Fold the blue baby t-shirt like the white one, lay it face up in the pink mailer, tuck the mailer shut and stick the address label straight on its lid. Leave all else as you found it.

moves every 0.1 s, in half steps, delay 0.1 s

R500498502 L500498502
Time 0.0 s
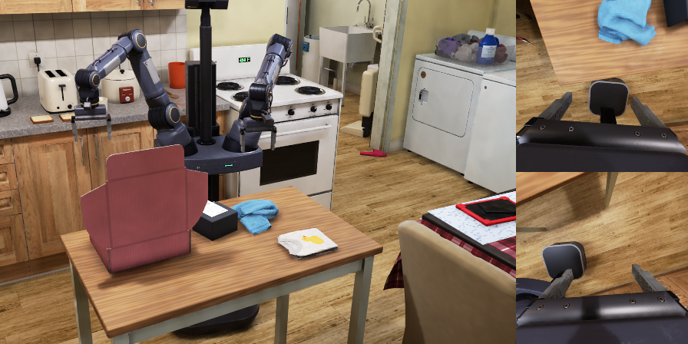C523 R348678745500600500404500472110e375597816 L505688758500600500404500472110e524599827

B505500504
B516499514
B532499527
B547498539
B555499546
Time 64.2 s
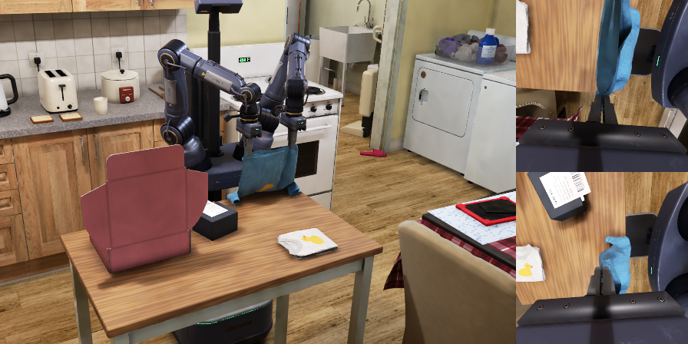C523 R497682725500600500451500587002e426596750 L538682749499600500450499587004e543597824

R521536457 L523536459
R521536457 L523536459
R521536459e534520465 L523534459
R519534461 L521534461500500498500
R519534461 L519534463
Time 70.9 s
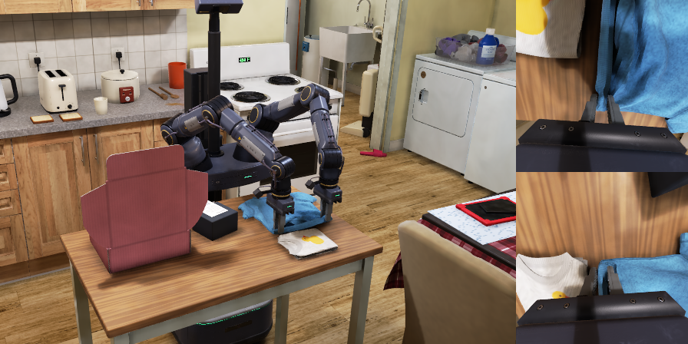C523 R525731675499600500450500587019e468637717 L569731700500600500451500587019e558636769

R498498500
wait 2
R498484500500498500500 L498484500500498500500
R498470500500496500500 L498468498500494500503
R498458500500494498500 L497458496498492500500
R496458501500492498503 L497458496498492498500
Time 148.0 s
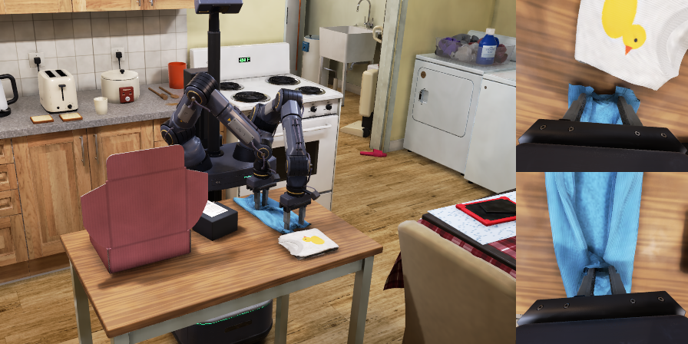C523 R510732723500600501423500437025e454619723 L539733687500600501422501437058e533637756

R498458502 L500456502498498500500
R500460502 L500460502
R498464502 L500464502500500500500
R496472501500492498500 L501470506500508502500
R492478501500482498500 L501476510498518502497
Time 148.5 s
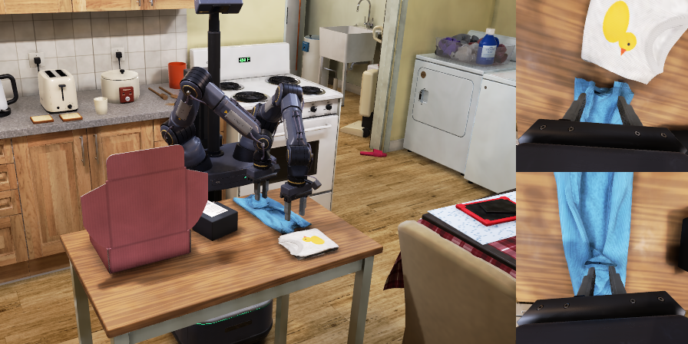C523 R509723723500600500423500437025e449614725 L539723687500600500423500437058e532632758

R486482502499474496500 L506482517496524503500
R480482503499472496503 L507482523496526501500
R472482504501470496500 L508482533496526501500
R468484504501468496504 L509482541496528503496
R464486505501468496500 L515484549494528503500
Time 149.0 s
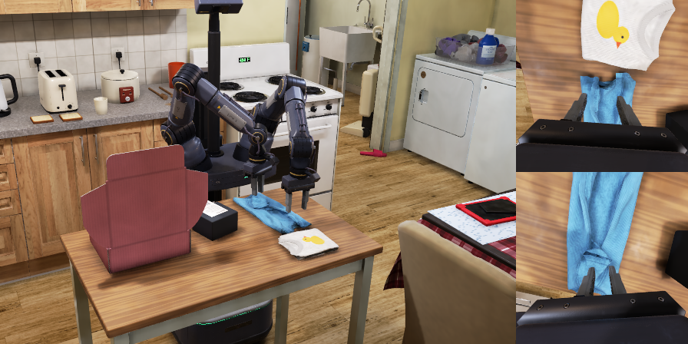C523 R505718723503600501438503422028e441611725 L541718692498600498412497453055e536625764

R460486505501466496500 L515484554494530503500
R457486508501466496500 L514486563496530503500
R455488508501466496503 L513488567496532503496
R457490508501464496500 L511490569496532503500
R463490509501464496500 L507490568496532503500
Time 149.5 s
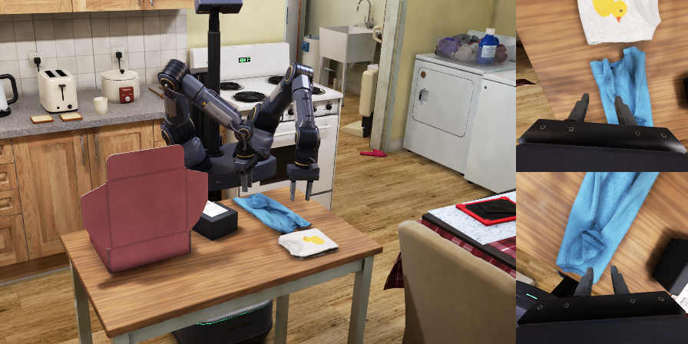C523 R495714724507600504465506407032e429609726 L545715706495600494402494479047e543616777

R467492510501464496500e460502499 L505492568496532503500
R473494512501464496500 L499494565496532503496
R483498512501466496500 L491498556496532501500
R491500511499468494500 L485498550496532501500
R494500513499470494500 L478500549494532501500
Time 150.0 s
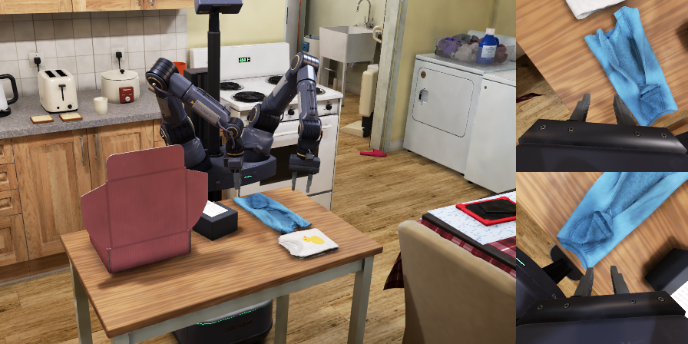C523 R488713727509599507496508400032e419608727 L546713722491599492401492508043e549609791

R496500513497470496500 L472500546494532499497
R496502513497472496500 L465500543496532499500
R496504513497472496500 L461502541496532499500
R498502512497474496500 L457502538496530499500
R498502512499476496500 L452504537496528499497
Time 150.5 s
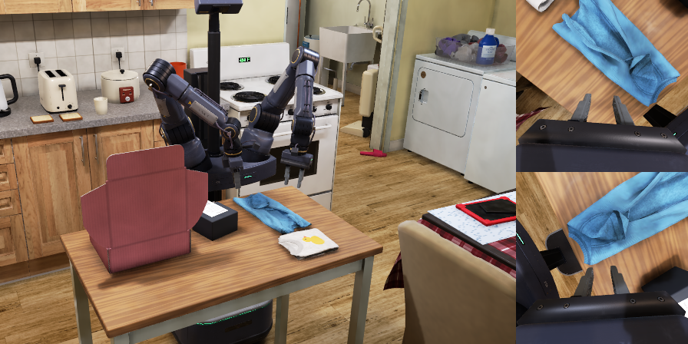C523 R487714730511599508523505403032e417609726 L538714733489599490407493537040e549605799

R497504510499476496500 L450504533496528499500
R497506510497476496500 L450506531496526499500
R499506510497476496500 L447506529496524499500
R499506510499478496500 L447506527496524501500
R499508508499480496500 L447506527498524500500
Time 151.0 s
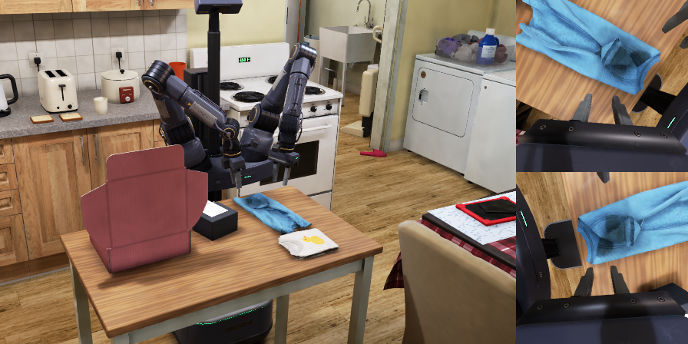C523 R486715732512599509544503410032e416610725 L526715742488599489419497558037e547603803

R499508508498482498500 L449506525498522498497
R501506508498484498500 L452506520496520499500
R501506508500484498500 L454506520496518501496
R501506508500484498500 L456506518498516500500
R501506506498488498500 L462506515498514498500
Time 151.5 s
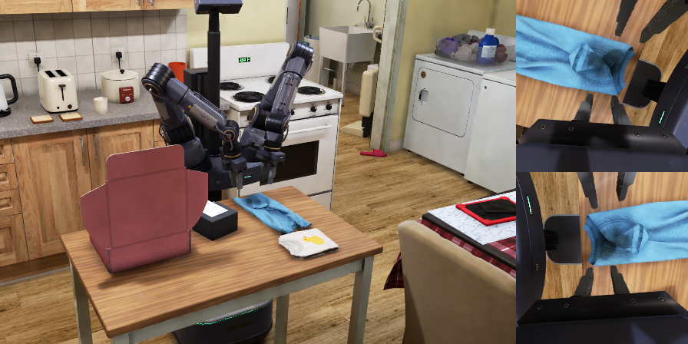C523 R487717734513599511558501419032e417612723 L513717748487598489432499573033e544602802

R501504504498492498500 L475504509
L491502507500504500500
hold
hold
L500498500
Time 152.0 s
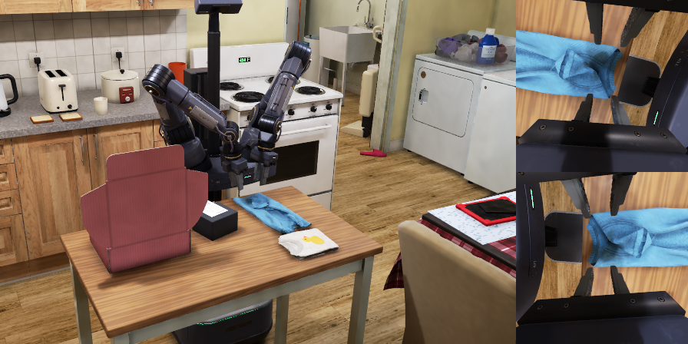C523 R487718734513599511563500423032e417613722 L508718750486598489437500578033e542602801

hold
R498498502
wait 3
R499510504 L498510502
R499522504 L499524504
R501534506 L499534504
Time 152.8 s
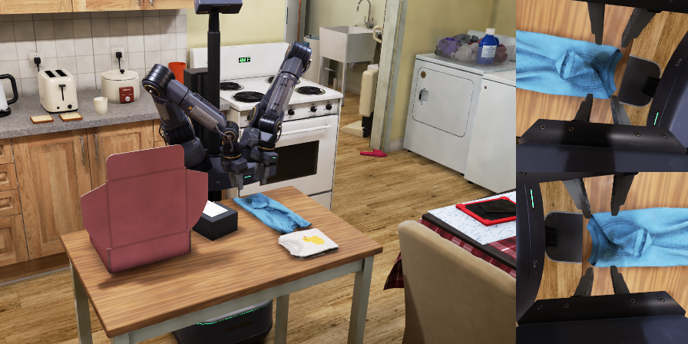C523 R487719735513599511563500422032e417613722 L508719750486598489437500577033e542602800

R501540506500500500503 L499540504
R499544506 L498542502
R499542506500500498500e523524475 L499542504
R499536506e519522477 L497536504
R499528504e518516485 L497528504
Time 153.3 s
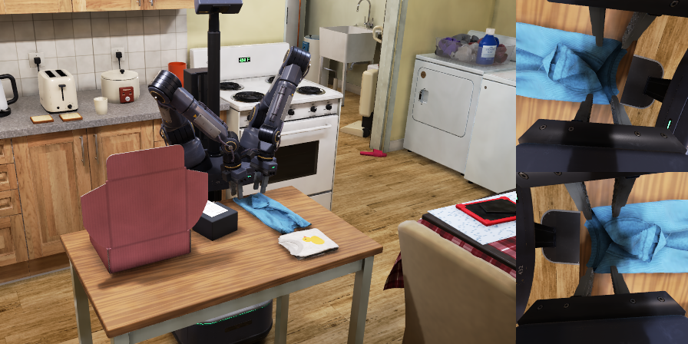C523 R487729736513598511563500422034e423617716 L508729750486598489437500577033e540605791

R501516504500500500500 L499516504
R500504502
hold
hold
hold
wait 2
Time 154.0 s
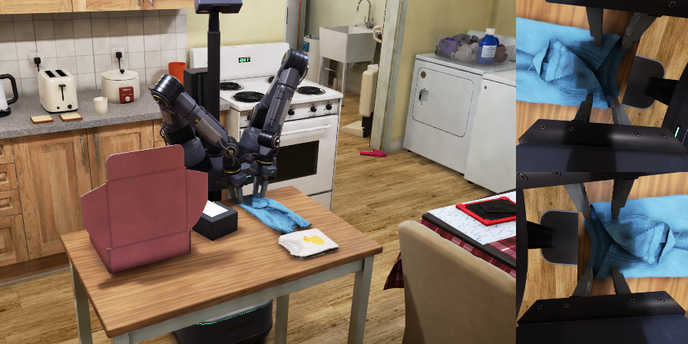C523 R487733736514598511563500422035e426619714 L507733751486598489437500578033e538606787

L500500500
hold
L498500500
L498500500
hold
hold
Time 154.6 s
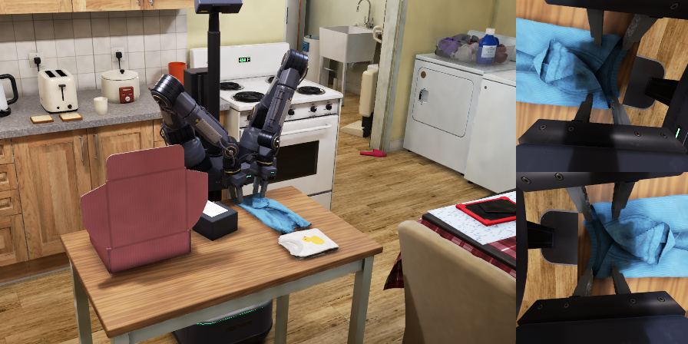C523 R487733736514598511563500422035e426619714 L507733750486598489437500578033e538607786

hold
R500500502
R500502502 L500502502
R502504502500500500490 L500502500500500500493
R504504499500500500490 L502502498
R504504497500500500490 L503500496500500500490
R503504496 L503502496500500500490
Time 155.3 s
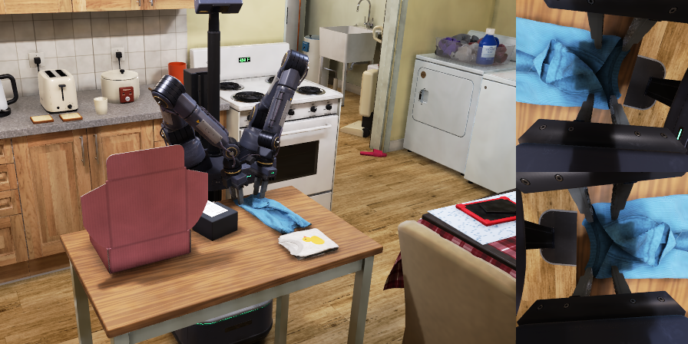C523 R487734736514598511563500422035e427620714 L508734750486598489437500577024e538607786

R505504495 L503504496500500500490
R505504495 L503504496
R505504495 L506502497500500500493
R503504496500500500490 L505502495500500500493
R504504497500500500490 L504504497
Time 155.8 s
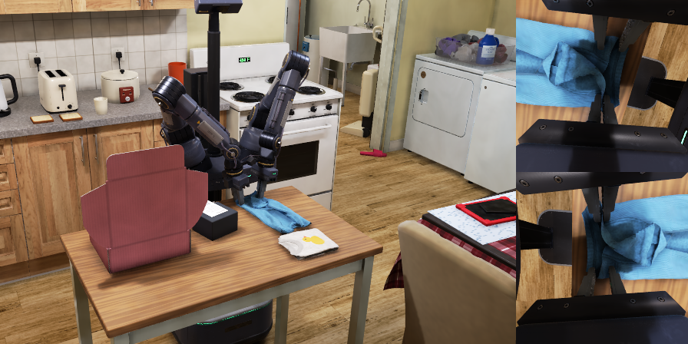C523 R489734734514598511563500422024e427621713 L509734748486598489437500578004e540608785

R503504496500500502490 L506504497
R503502496500500502490 L506504497
R500504500502500500492
R498504502500500500493
hold
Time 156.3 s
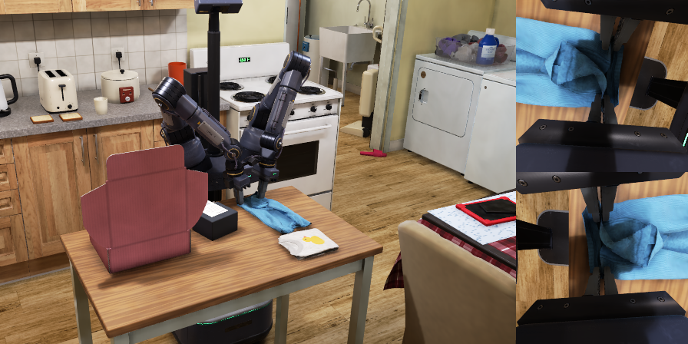C523 R490734733514598511563499422007e427621713 L509734747486598489437500578004e541608785

R498504502
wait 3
R498492502 L502494502
R498482502 L502482502
R500470502502500500495 L502470502498500500495
R498462502 L500462502
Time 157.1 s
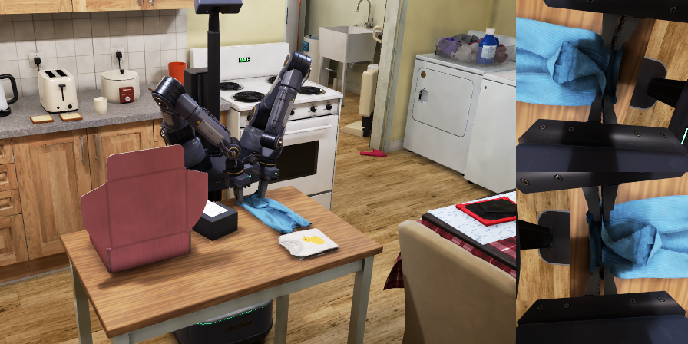C523 R490732733514598511563500422006e426621714 L510732747486598489437500577003e541608787

R498458500 L500458502
R498456500500500502500 L500456502
R500452502 L501452504
R499452504 L499452506
R497452504 L495454507
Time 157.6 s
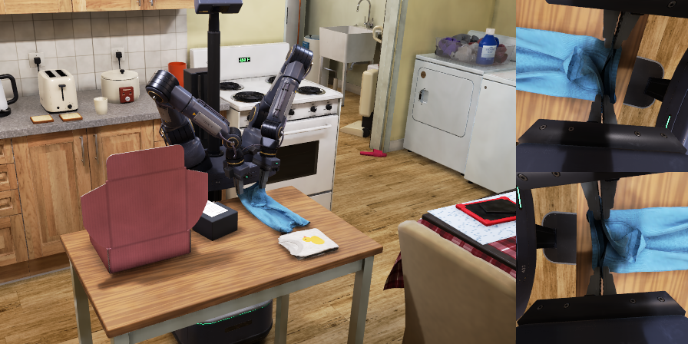C523 R489722733513598512563501422004e420616718 L510722747486598489437500578003e543603797

R495454505 L493456509
R493458507 L495458511
R493462507 L495460511
R493468507 L495466511
R495474507 L495474509
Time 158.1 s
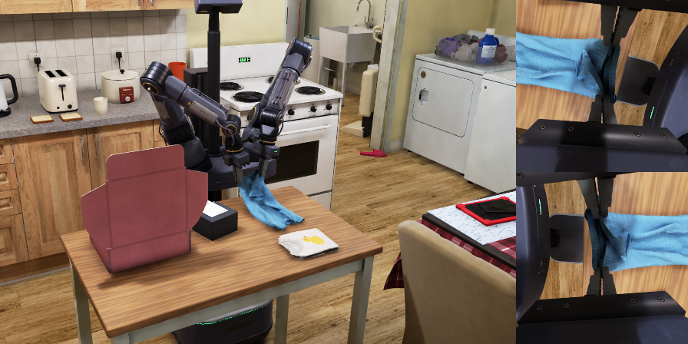C523 R488710734513598512563501422004e414611725 L509710749486598488437500577003e543600808

R497484504 L497486506
L499494504
hold
hold
L498500502
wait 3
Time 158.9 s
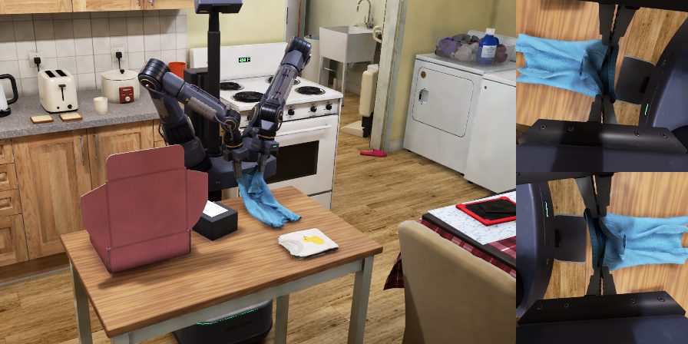C523 R488707735513598512563501422004e413609727 L508707750486598489437500578003e543599811

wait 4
R505496493 L507496493502500500500
R512492482502500502500 L514492482502500502500
R517490474503500504500 L519490475504500503500
R521490473503498504500 L519490473504500503500
R522490471504498503500 L522490471504500503500
R524492469504500503500 L524490469504502503500
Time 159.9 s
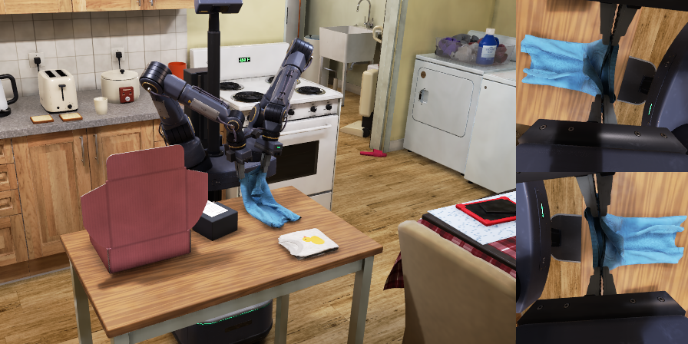C523 R491705730511598514563504423004e415611724 L512705745484598491437497577003e545600808

R526494464505500505500e524528469 L528494464507502505500
R527496462505498505500 L529496462507500505500
R531498458507498507500 L531498460509500507500
R531500458509498507500 L531500460509500507500
R535506457509500509500 L535506457511502509500
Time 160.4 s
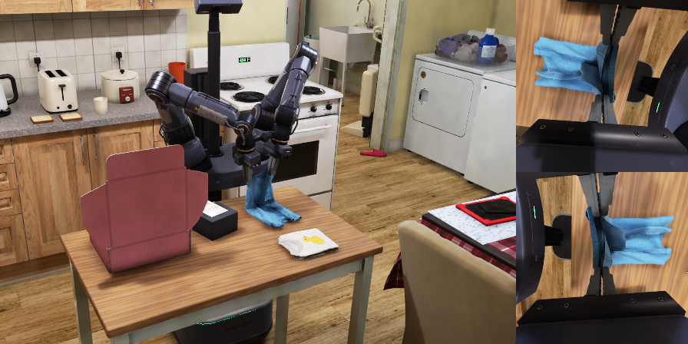C523 R498704720506598519564511424004e421618716 L519704736480598498438489578003e549604801

R534510455511500511500 L534512455511502511500
R534514455511498511500 L534516455511502511500
R532518455511498511500 L534518455511500511500
R531522458511498511500 L533520459513500510500
R531524460513498510500 L531524462513502510500
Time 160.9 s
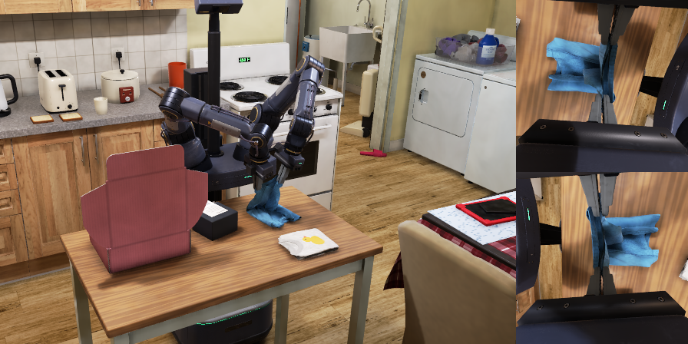C523 R506707708498595530563524426004e434629708 L528707724471595508440476576003e554614788

R529528462513498510500 L529528462511502511500
R528532466511498511500 L528532464511502511500
R524534469510500511500 L524534471511500509500
R524534471509500509500 L523536473511500509500
R521534475511498509500 L521534477511502509500
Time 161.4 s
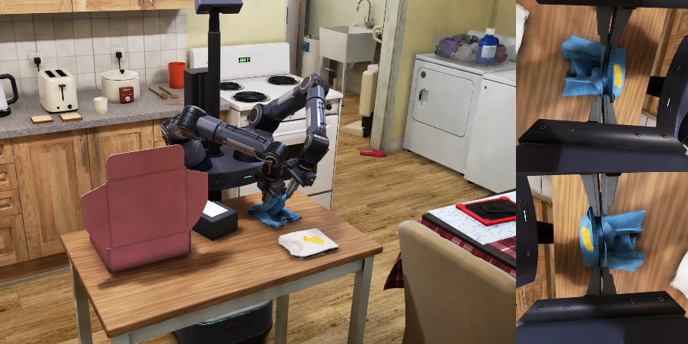C523 R514715698489591540561539431004e450644704 L535715714463591519444462574003e558629774

R517534480511498509500 L517534480511502511500
R514532484509498509500 L514532484511500509500
R510530487509498509500 L512530486509500509500
R509528491509498509500 L511526489509502507500
R507524491507500507500 L509524491507502507500
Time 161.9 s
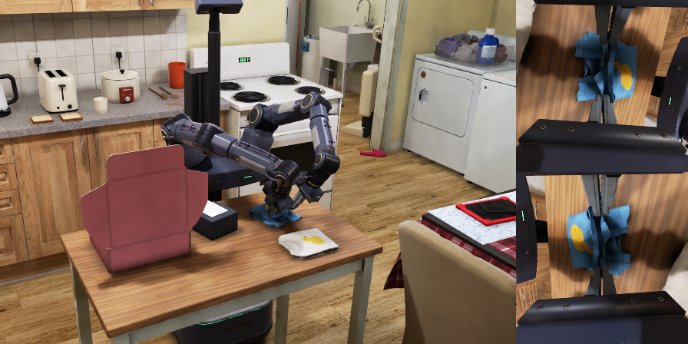C523 R519724692481585549558550436004e464659705 L540724708456585528448450569003e559645764

R501514496504500503500
R498504500 L500504502
hold
hold
hold
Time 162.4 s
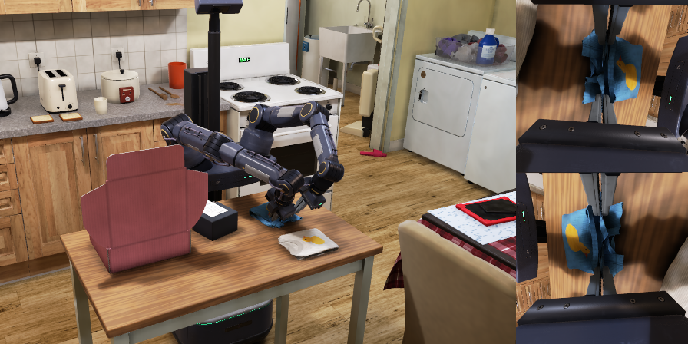C523 R520727690479583552557554438004e471667707 L541727707453583531450446568003e558651761

hold
R497498504
hold
hold
R496500503
hold
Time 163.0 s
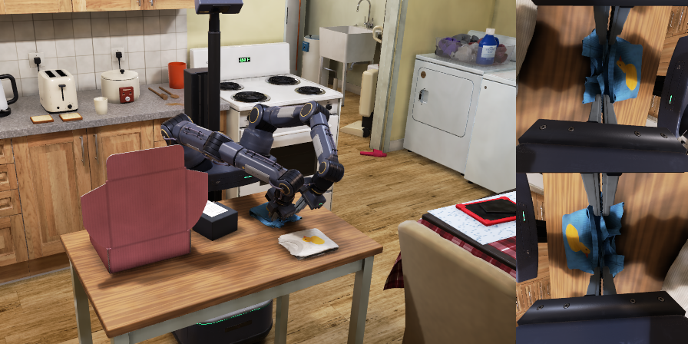C523 R520727691479583552557554438004e470666707 L541727707453583531450446568003e558651761

R496498503
hold
R496500503 L498500502
R496504501 L500504500
R496508499500500502500 L500508500502500502500
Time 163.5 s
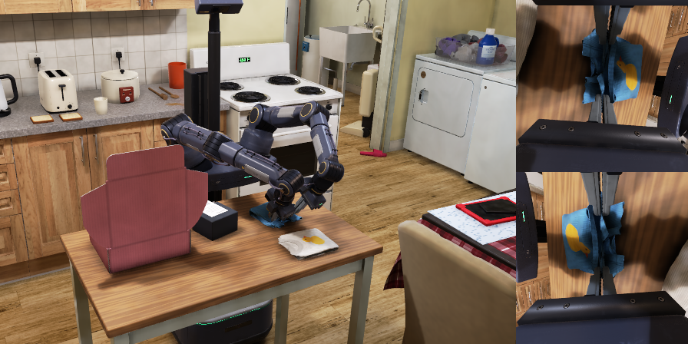C523 R520727691479583552557554438004e470666707 L541727706453583531450446568003e558651761

R498510498 L502510502
R498508500 L502508502
R496504501
L498500502
hold
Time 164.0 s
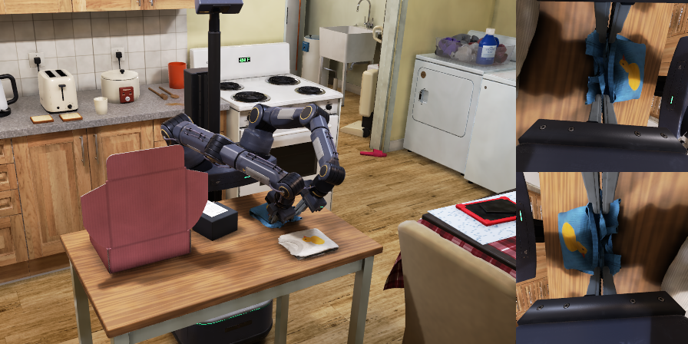C523 R520729690478582552556554438004e472669708 L541729706453582532451445568003e558653760

hold
R496498503500498500510 L499498504500500500510
R495496505500498500511 L499496504500500500513
L497496504
R493496505 L497496506
R495496507 L495496507
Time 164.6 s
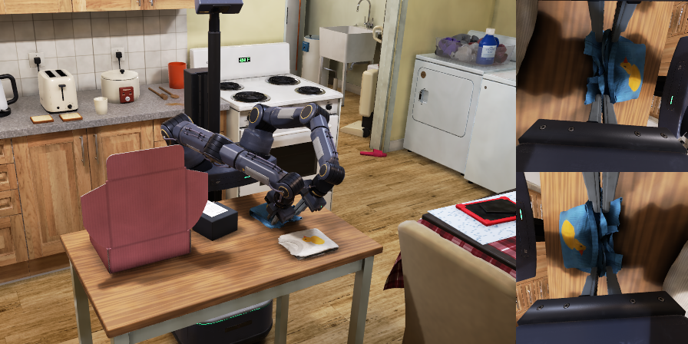C523 R519729690478582552557554438015e471668708 L541729707453582532451445568003e558653761

R495494507 L497494506
L497496504
hold
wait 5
L496498503
hold
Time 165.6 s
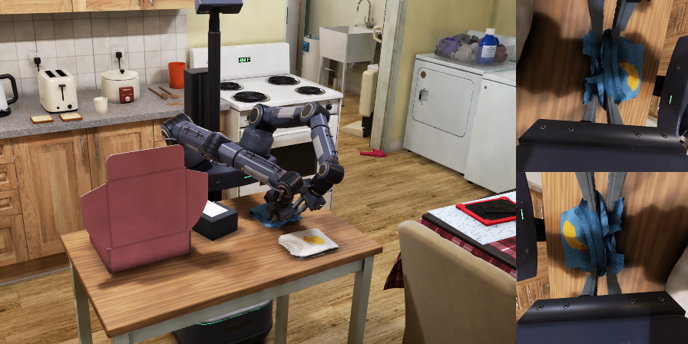C523 R519729691478582552557554438015e470667707 L541728707453582532451445568016e559652761

hold
hold
R507496489498502498500 L511496492497500496500
R515494478497502496500 L522492481495500495500
R513492478496502497500e549532534 L524490481493500495500
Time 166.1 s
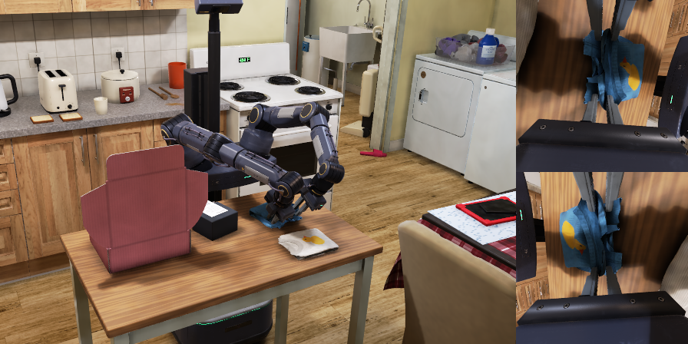C523 R520728689479583552557553437015e471668707 L542728706454583531450447568016e558652761

R510488485493502495500e533508524 L520488487493500495500
R505478489489506495500e501458506 L520484495493494491500
R498476498487514496503e468418488 L516482502494488487503
R488472504485520496500 L517476508494482485500
R483468508483522496505 L517472510494480483505
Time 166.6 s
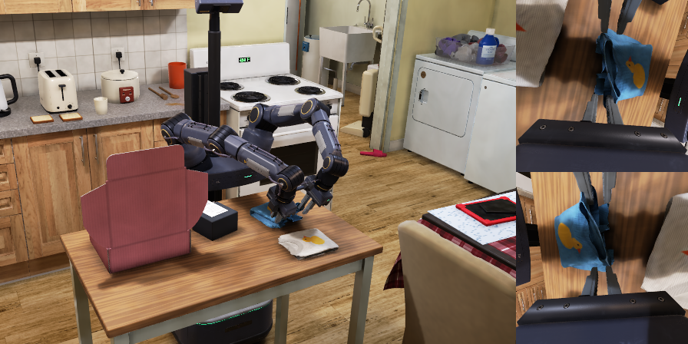C523 R522724685485588546554546429015e474662711 L548725704459588524442455568016e558648762

R481460509481522494500 L519466510493478481500
R479456511481524494500 L519466510493476481500
R476458513481524494500 L515466510493474479500
R476466515479526497508 L511472509493474479506
R476474517482530498500 L504476503495472480500
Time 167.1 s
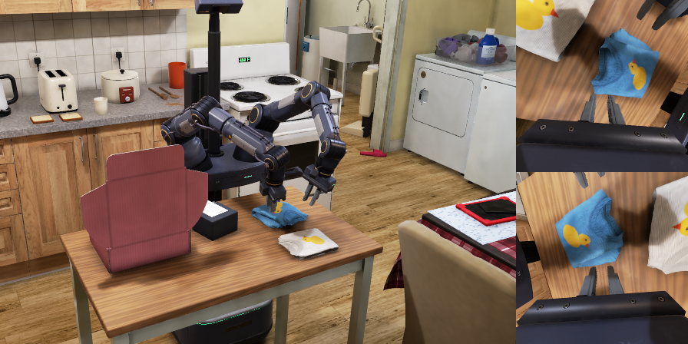C523 R517715688497595533539531413026e459636711 L552717705471595511422470556026e559634771

R477482523486532500506 L502484502498468486504
R478486531488534502500 L498486498498466488500
R475486538488536504507 L498488498499464490504
R474488546490536503500 L495488495499464490500
R472490548490536503506 L495490493501462490504
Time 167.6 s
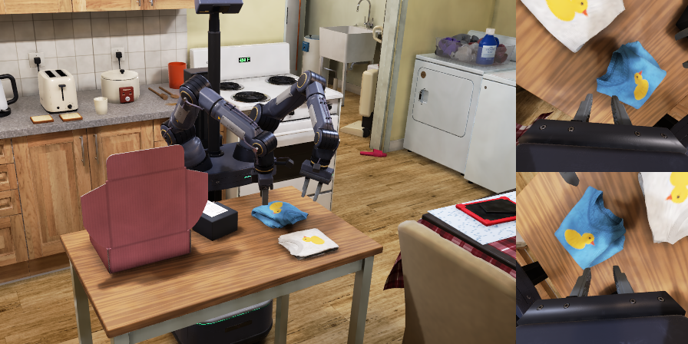C523 R511711695504598520510519402041e449620719 L553713705481598502407481530035e555625776

R472492550490536503500 L493492491501464490500
R473492552490536503506 L493494491499464490504
R476492550490536503500 L493494491499464490500
R479494543490536503506 L493494491499464490505
R483496539490536503500 L492496489501464490500
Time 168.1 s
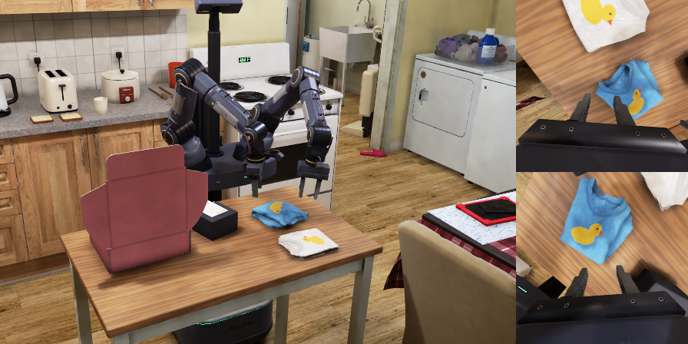C523 R505709707506599509478511403058e443608730 L551711702490599497401490499047e549620775

R488498532493534505506 L490498489501466492505
R496500529497532504500 L489500489501468496500
R499502526497532504506 L487500490504468497504
R503504524499532504500 L485502490504468497500
R505506524499530504505 L480502488504470497504
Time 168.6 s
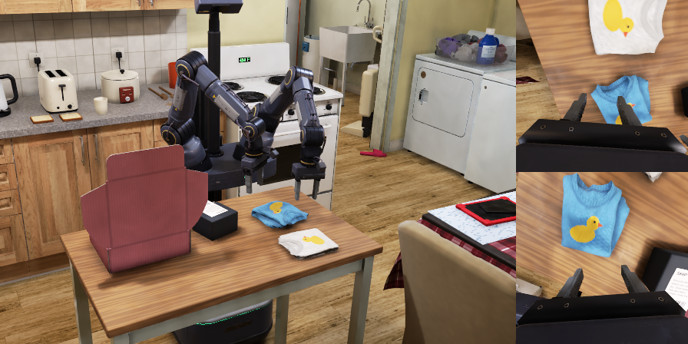C523 R503709715504600503450504414071e444603739 L549711699496600497405496469057e542619772

R507506523499528504500 L482504488502472498500
R509506521498526502504 L482504488502474498503
R510506517498524502500 L484504488502476498500
R512508517498522502503 L482502488502478498503
R512508515498520502500 L485504490502480498500
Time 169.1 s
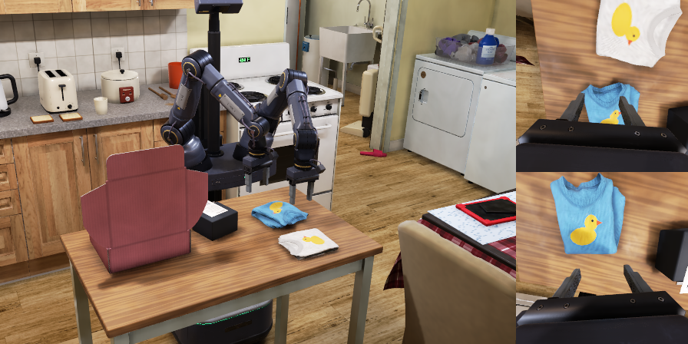C523 R506711719502600501430502429083e449603743 L544713696499600499415498447067e537621768

R510506513498518502500 L485504492502482498500
R507502509500514502500 L487502496502486500500
L494500499
hold
hold
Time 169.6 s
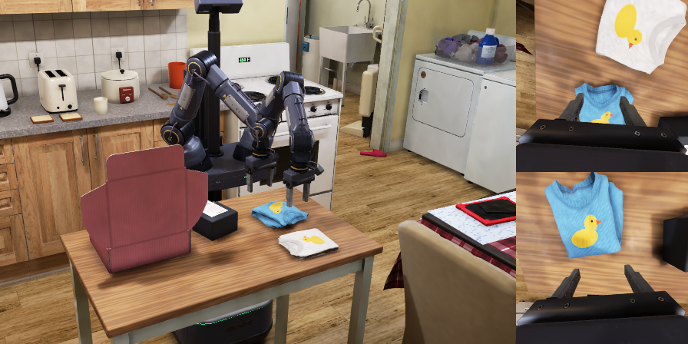C523 R508712721500600501422500437083e453603745 L542714694500600500422500437067e533623765

L498500500500500500494
L489502495
L478506489500500500486
L471508482
L469512480500500498489
L467518478
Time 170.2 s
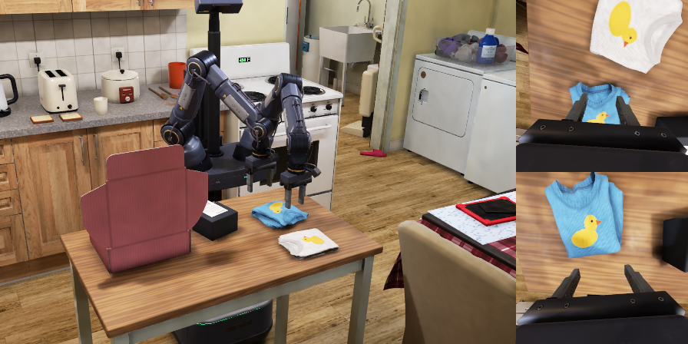C523 R508712721500600501422500437083e453603745 L538715692500600500422500437053e532625763

L467522480498502500489
L474526483
L480528488500500500496
L485532492
L492532497
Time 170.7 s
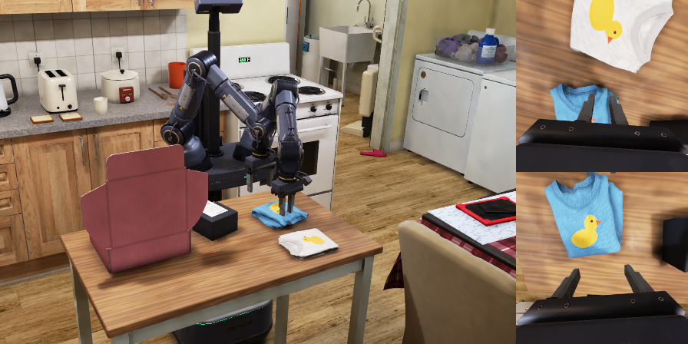C523 R508712721500600501422500437083e453603745 L531721687500600500422500437027e528630758

L498532498
L498534500
L498532500
L498526502
L500514502
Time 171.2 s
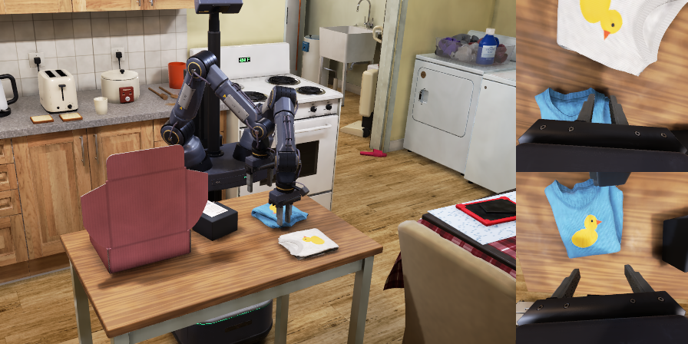C523 R508712721500600501422500437083e453603745 L530730686500600500422500437027e527635755

hold
hold
hold
L498498502498500500490
L498498502498500500490
L498498502500500500490
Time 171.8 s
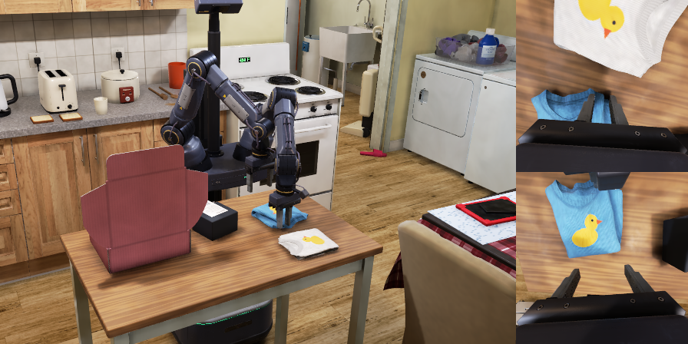C523 R508712721500600501422500437083e453603745 L530732686500600499422500437027e527635755

hold
L500498502500500500495
L500498502
hold
hold
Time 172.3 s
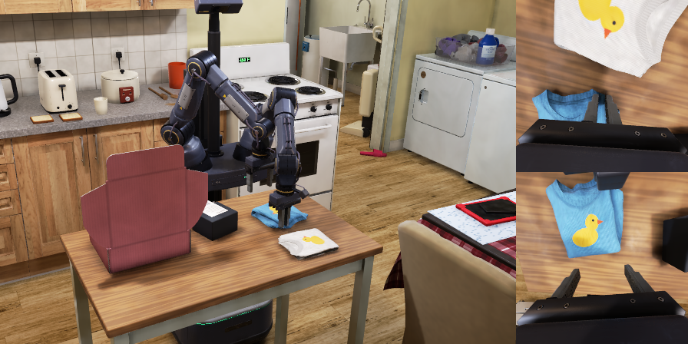C523 R508712721500600501422500437083e453603745 L530732686500600500422500437012e527635755

hold
hold
L498500502500500500494
L498500502500500500494
hold
hold
L500498502
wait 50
Le510506499
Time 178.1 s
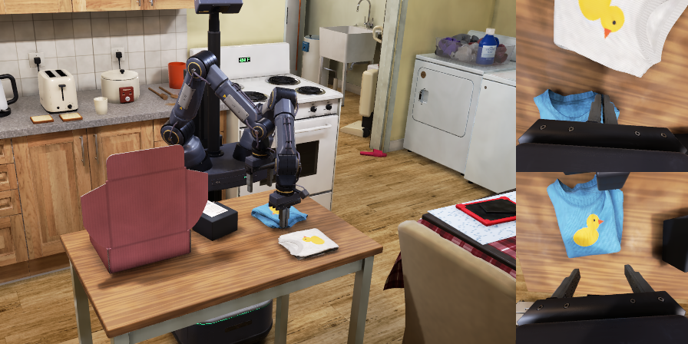C523 R508712721500600501422500437083e453603745 L530732686500600500422500437004e527635755

Le522508501
Le533512502
Le535512503
Le531512502
L498490500
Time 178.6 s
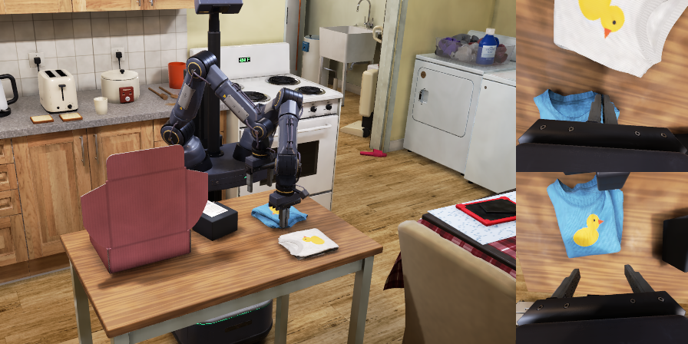C523 R508712721500600501422500437083e452603745 L530732686500600500422500437004e533637755

L496482501
R498500502 L494474501
L492476499
L485480496
L479488493
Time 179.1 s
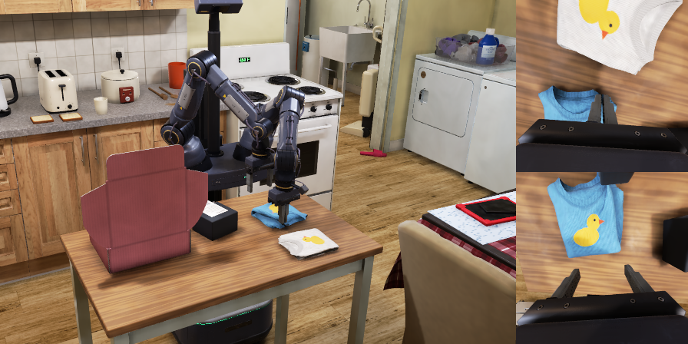C523 R508712722500600501422500437083e453603745 L529728685500600500422500437004e534636757

L479496493
L483502494
L492508499
L496512501
L500510502
